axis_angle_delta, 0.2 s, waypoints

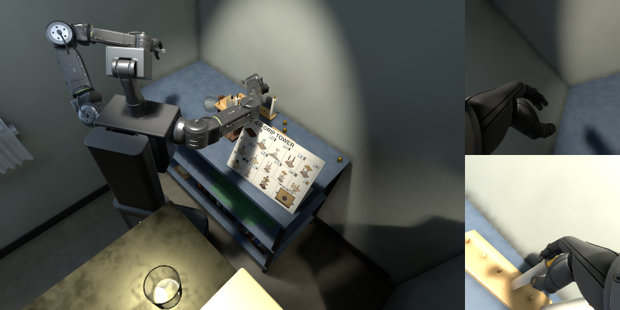R 724 -388 895, 10 -5 -99, 90 -42 11, 25, tips 13 20 104, 20 58 105, 5 58 105, -8 34 55, -18 33 50. L 519 120 1192, 32 6 -95, -93 -15 -32, 33, tips 12 -17 105, 20 -62 106, 6 -62 105, -9 -34 55, -18 -33 50. Base. Camera -611 -472 1952, 62 10 -78, 22 -97 4

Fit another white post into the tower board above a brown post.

right position: 0.0 0.0 0.0; gripper: 1.9; thumb: 0.0 0.3 0.0; index: 0.0 -0.4 0.0; middle: 0.0 -0.4 0.0; ring: 0.0 0.0 0.0; little: 0.1 0.0 0.1
left position: 0.0 0.0 0.0; gripper: 3.2; thumb: 0.0 0.0 0.0; middle: 0.0 0.0 0.0; ring: 0.0 0.0 -0.1; little: 0.0 0.0 0.0
base: 0.0 0.0 0.0
